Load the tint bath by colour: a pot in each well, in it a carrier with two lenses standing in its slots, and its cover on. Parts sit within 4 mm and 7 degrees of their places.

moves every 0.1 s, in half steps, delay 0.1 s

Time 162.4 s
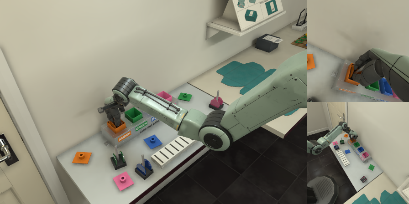C538 R453685453502600499451502587018t521545648i534578650m510586649r486552567e545637387

Ri502498500m497498502
Ri502496500m498497501
Ri501494500
Rm499500499
Ri501506500m500508500
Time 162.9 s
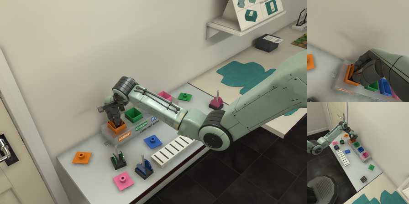C538 R453684453502600499451502587013t521545648i533573651m510581650r486552567e545637387

Ri500506500
Ri499506500m499509501
R501498501i500505499m498510501
Ri501505499m498509502
Ri504506499m499507502
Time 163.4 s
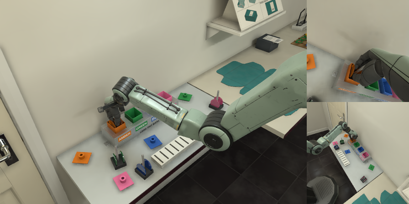C538 R454684453503600499451502587021t521545648i532582650m509589651r486552567e545637387

Ri506509501m500504502
Ri506511501m501501502
Ri507511501m501498501
Ri506511501m500497501
Ri505511500m498496499
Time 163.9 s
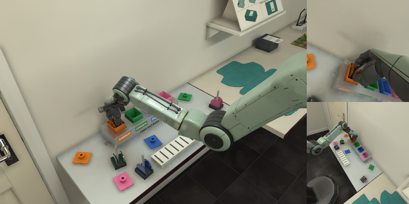C538 R454684453503600499451502587025t521545648i537589650m512587652r486552567e545637387

Ri504511501m497496498
Ri500512500m499499498
Ri498513500m500502499
R497496503i498513500m501503500
R497484503t499497500i495502500m499502500
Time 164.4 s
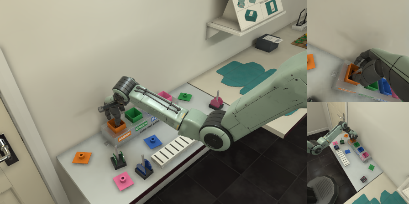C538 R453684453502600499451502587031t521545648i537604650m510586650r486552567e545637387

R498470504t499495501i495496500m497502500
R498464504t499495501i494495500
R497466506t499496501i495496500m497501500
R496468507i496498500
R497478506t499498500
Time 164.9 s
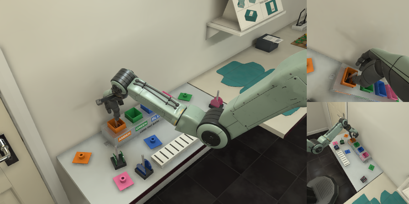C538 R453675455502600499451502587036t520539649i529599650m506588650r486552567e543635389

R499490501
R500498500
hold
hold
Ri499500500
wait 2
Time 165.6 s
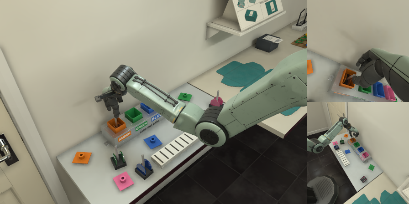C538 R452674455502600499451502587037t519538649i527599650m505588650r486552567e542635389

R501480499i504499500m503496500r500497512
R501464499501498501500i504495500m503493500
R500476497501496504500i503492500m502490500r500498509
R503500497501494504500i500490500m500494500
R503508497i500489500m500494500
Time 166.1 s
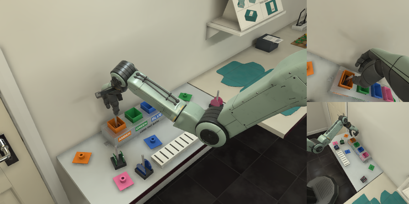C538 R453669455500600500449500586028t519538649i531590650m508579650r486548579e543636389

R501504499501498501500i500489500
Rt500498500i500489499
hold
Rt500501500i500499500m500499500
Rt501506499i500499500m500497499r500500499
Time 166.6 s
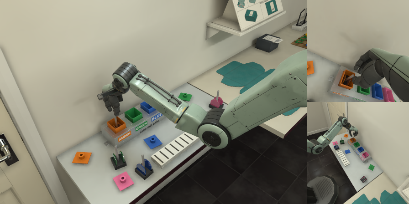C538 R453670454500600501448499585021t519536649i531577650m508575650r486548579e544636388

Rt500501500i500498500m500500499r500500501
Rm500501500r500500501
hold
hold
R499514501
R499528501
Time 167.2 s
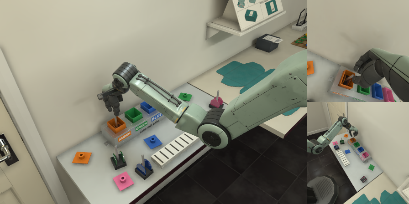C538 R453670454500600501448499585018t519538649i531575650m508575650r486548580e544636388

R501536501499500499500
R501538501
R500538500
R500530500
R500518500
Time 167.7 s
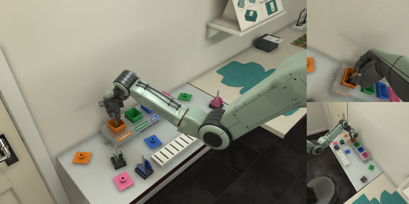C538 R453680455500600500448500585018t519538649i531575650m508575650r486548580e545637388

hold
hold
hold
Rt500503500i500497500m500496500
Rt500505500i500496500m500495500
Ri500496500m500494500
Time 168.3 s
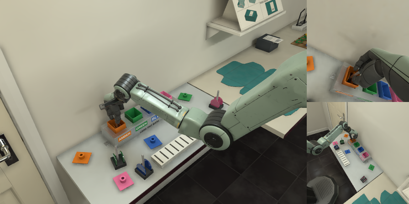C538 R453682455500600500448500585013t519540649i531572650m508572650r486548580e545637388

Rt500504500i500495500m500494500
Rt500504500i500495500m500494500
Rt500504500i500495500m500494500
Rt500504500i500495500
Rt500501500m500499499
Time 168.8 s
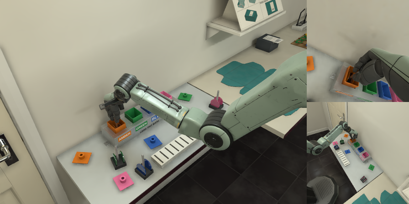C538 R453682455500600500448500585000t520545649i531565650m508564651r486548580e545637388

Rt500504498i499499499m500498498r500500498
Rr500500496
Rt500505499i500499499m500496499
Rr500500497
Ri500498500r500501497
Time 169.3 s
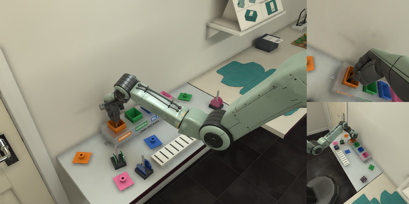C538 R453682455500600500448500585000t520546649i531564649m509563650r486548576e545637388

hold
R500496500
R500490500
R500480500
R500464500
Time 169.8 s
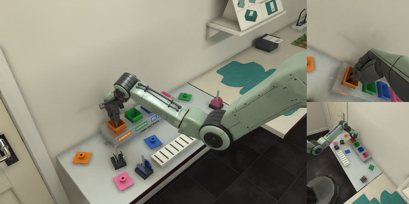C538 R453680455500600500448500585000t520547649i531564650m509563650r486549574e545637388

R500446500
R500430500
R501414501
R503402500
R513404502
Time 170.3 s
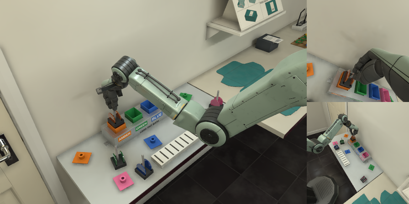C538 R453659455500600500448500585000t520547649i531564650m509563650r486549574e541634390

R528416503499502501500
R544438505499506501500
R561462508499508501500
R573492510499510501500
R586522512497512503500
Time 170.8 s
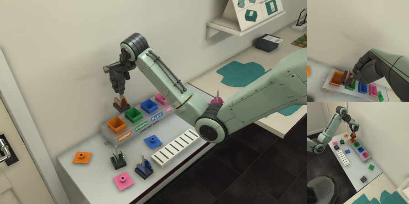C538 R466645456497600500453499588000t520547649i531564650m509563650r486549574e545636392

R592544512498512504500
R592556512500512503500
R589564509499512501500
R585570510500512503500
R579574510500510503500
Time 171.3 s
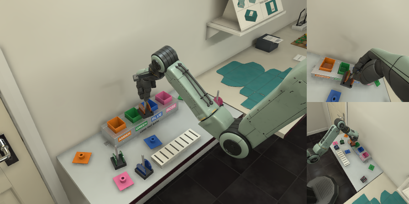C538 R491661460493600499464498593000t520547649i531564650m509563650r486549574e566647384

R575574509500510503500
R566572506500510503500
R555568506501508501500
R544558505500506500500
R531548504500504500500
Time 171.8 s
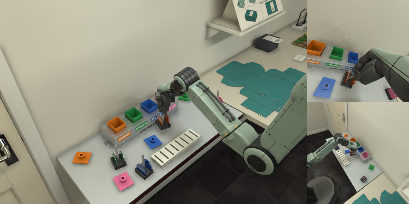C538 R508680462491600499471498596000t520547649i531564650m509562650r486549574e580652374

R518536502
R508520500
R503510500
hold
R500500500
